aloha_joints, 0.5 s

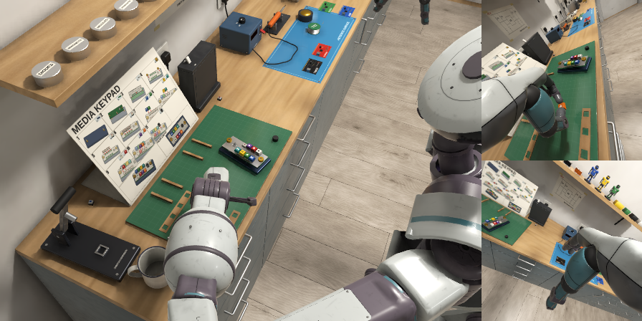R joints 102 132 -48 130 111 -70 12, 327 -561 404, 0 0 -100, 100 -9 0, 119, tips 21 -14 152, 30 130 154, 6 130 155. L joints 118 56 -106 122 75 -36 12, 615 80 74, 4 -8 -100, -50 86 -9, 3, tips 24 -40 134, 27 -72 136, 9 -55 82. Torso joints 445. Camera 262 696 1097, 27 -58 -77, -90 -43 1
[2.068, 0.978, -1.852, 2.137, 1.311, -0.622, 0.206, 0.02, 0.024, -0.040, 0.134, 0.027, -0.072, 0.136, 0.009, -0.055, 0.082, 1.776, 2.295, -0.834, 2.271, 1.938, -1.220, 0.209, 1.00, 0.021, -0.014, 0.152, 0.030, 0.130, 0.154, 0.006, 0.130, 0.155, 0.445]

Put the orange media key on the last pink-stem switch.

[1.909, 0.810, -1.683, 2.235, 0.717, -1.087, 1.144, 0.00, 0.024, -0.044, 0.132, 0.028, -0.069, 0.134, 0.009, -0.054, 0.082, 1.777, 2.295, -0.835, 2.270, 1.938, -1.219, 0.208, 1.00, 0.021, -0.014, 0.152, 0.030, 0.130, 0.154, 0.006, 0.130, 0.155, 0.446]
